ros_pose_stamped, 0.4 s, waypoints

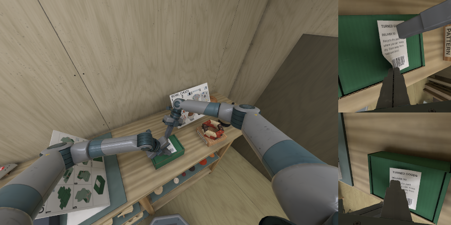R 586 -29 126, -36 39 -85, 25 -84 -49, 0. L 500 -45 97, 20 -46 -87, 34 -80 50, 0. Base. Camera 140 -8 773, 74 -7 -67, -10 -99 0
right_pose: {position: {x: 0.5863, y: -0.0295, z: 0.1259}, orientation: {x: -0.946, y: -0.166, z: 0.150, w: 0.233}}
right_gripper: {position: 0.0000}
left_pose: {position: {x: 0.5000, y: -0.0447, z: 0.0968}, orientation: {x: 0.946, y: 0.196, z: 0.052, w: 0.253}}
left_gripper: {position: 0.0001}
base: {forward: 0.0000, left: 0.0000, turn_left: 0.000}

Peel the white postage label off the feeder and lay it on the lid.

right_pose: {position: {x: 0.5865, y: -0.0275, z: 0.1019}, orientation: {x: -0.946, y: -0.166, z: 0.150, w: 0.232}}
right_gripper: {position: 0.0002}
left_pose: {position: {x: 0.5000, y: -0.0447, z: 0.0968}, orientation: {x: 0.945, y: 0.198, z: 0.052, w: 0.256}}
left_gripper: {position: 0.0005}
base: {forward: 0.0001, left: 0.0005, turn_left: 0.000}
